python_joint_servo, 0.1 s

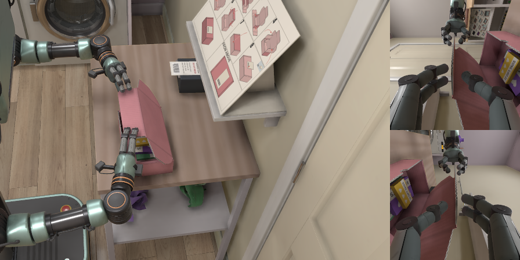R joints -11 18 107 107 -69 -88, 422 -93 984, 26 96 2, -7 0 100, 22, tips 0 -21 145, 12 18 146, -12 19 146. L joints -11 18 107 107 -70 -88, 421 92 982, 26 -97 1, 6 0 -100, 21, tips 0 20 145, 12 -19 146, -12 -19 147. Torso joints 734. Base. Camera 345 -886 1967, 21 61 -76, 97 -20 10
right.servo_j([-0.187, 0.322, 1.865, 1.876, -1.212, -1.543])
right.gripper.move(0.022)
right.move_thumb(0.000, -0.021, 0.145)
right.move_index(0.012, 0.018, 0.146)
right.move_middle(-0.012, 0.019, 0.146)
left.servo_j([-0.186, 0.317, 1.863, 1.866, -1.219, -1.536])
left.gripper.move(0.021)
left.move_thumb(0.000, 0.020, 0.145)
left.move_index(0.012, -0.019, 0.146)
left.move_middle(-0.012, -0.019, 0.147)
torso.move(0.734)
base.move(0.000, 0.000, 0.000)

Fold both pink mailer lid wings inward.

right.servo_j([-0.250, 0.513, 1.914, 1.999, -1.076, -1.461])
right.gripper.move(0.018)
right.move_thumb(0.000, -0.018, 0.145)
right.move_index(0.012, 0.016, 0.146)
right.move_middle(-0.012, 0.017, 0.146)
left.servo_j([-0.244, 0.500, 1.908, 1.986, -1.086, -1.461])
left.gripper.move(0.018)
left.move_thumb(0.000, 0.017, 0.145)
left.move_index(0.012, -0.016, 0.146)
left.move_middle(-0.012, -0.016, 0.146)
